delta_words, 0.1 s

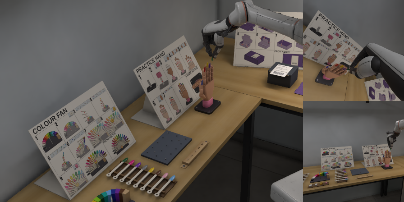R 221 927 1934, 0 98 20, -72 -14 68, 0, tips 22 58 176, 23 77 178, 9 64 89, -14 61 80, -31 60 72. Base. Camera 1200, -3 51 86, 100 6 0

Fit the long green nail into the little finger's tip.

R right 3 down 27 away 14 tipaway 1t501509497i502492497m500500500r500500500l501500500 B500500500
